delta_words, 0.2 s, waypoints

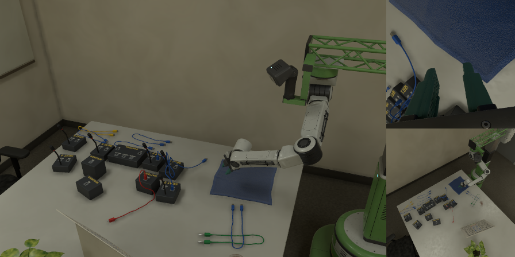R 139 1183 1558, -28 85 44, 37 52 -77, 34. Base. Camera 1314, -2 51 86, 100 3 0

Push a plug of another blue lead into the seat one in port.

R right 13 down 9 near 40 tipaway 8 ccw 8 tipright 10 B500500500
